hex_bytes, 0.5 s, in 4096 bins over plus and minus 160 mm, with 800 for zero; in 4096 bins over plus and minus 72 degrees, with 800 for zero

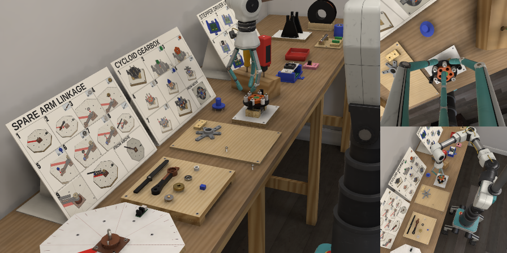R 155 679 1649, 0 100 0, 100 0 6, 35, tips 0 -24 199, 21 12 200, -20 12 200. Camera 770, -3 44 90, 100 6 0

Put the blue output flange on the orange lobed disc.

A693F3928800800800CB9800800800800800800800800800
